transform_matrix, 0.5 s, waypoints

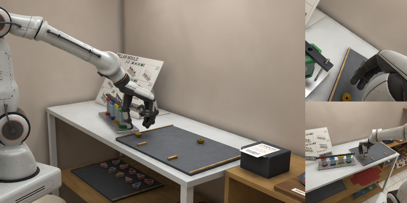R 471 -259 866, 0 0 -100, 87 -50 0, 48, tips 21 32 176, 33 102 178, 9 101 178, -14 58 93, -30 56 84. Base. Camera -880 -1125 1350, 84 49 -24, 51 -86 0
matrix: 0.499 0.866 0.001 0.471 0.866 -0.499 0.002 -0.259 0.002 0.000 -1.000 0.866; gripper: 0.048; thumb: 0.021 0.032 0.176; index: 0.033 0.102 0.178; middle: 0.009 0.101 0.178; ring: -0.014 0.058 0.093; little: -0.030 0.056 0.084
base: 0.000 0.000 0.000

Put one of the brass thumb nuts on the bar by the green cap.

matrix: 0.497 0.868 0.001 0.471 0.868 -0.497 0.002 -0.259 0.002 0.000 -1.000 0.842; gripper: 0.038; thumb: 0.021 0.037 0.176; index: 0.034 0.095 0.178; middle: 0.009 0.095 0.178; ring: -0.014 0.057 0.094; little: -0.030 0.056 0.085
